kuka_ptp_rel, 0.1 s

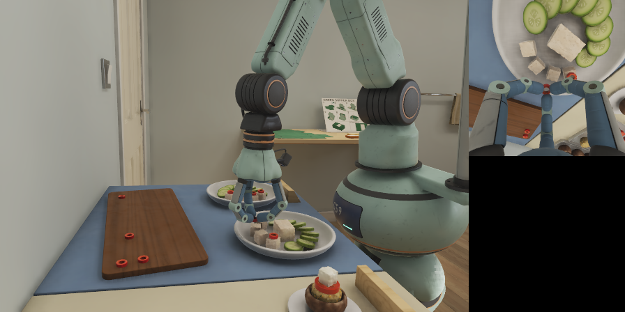R joints -26 26 119 -7 29 -63, 374 186 53, 1 0 -100, -7 100 0, 11, tips 0 -14 132, 12 7 132, -12 7 132. Torso joints 291. Base. Camera 525 780 309, -17 -96 -20, -98 17 3

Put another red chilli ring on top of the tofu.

PTP_REL {A1 -0.46, A2 -0.04, A3 0.58, A4 -0.41, A5 -0.60, A6 0.44}
GRIP(0.0)
